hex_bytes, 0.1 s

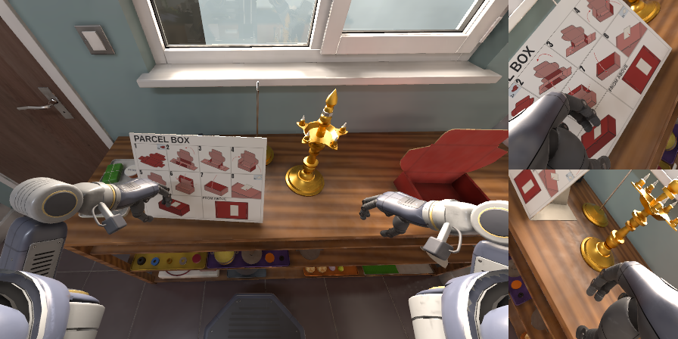R 325 480 212, 0 100 0, -50 0 87, 42, tips 15 18 124, 23 75 125, 6 75 125, -10 41 66, -21 39 60. L -273 479 252, 0 100 0, -50 0 -87, 41, tips 15 -18 124, 24 -75 125, 7 -75 126, -10 -40 66, -21 -39 59. Base. Head 0 50. Camera 632, 0 77 64, 100 0 0

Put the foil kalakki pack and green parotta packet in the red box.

8008008008008008008F68008008008008008008008008008008008008008008007FC80280180080080090780080080080080080080080080080080080080080080080398F808800800
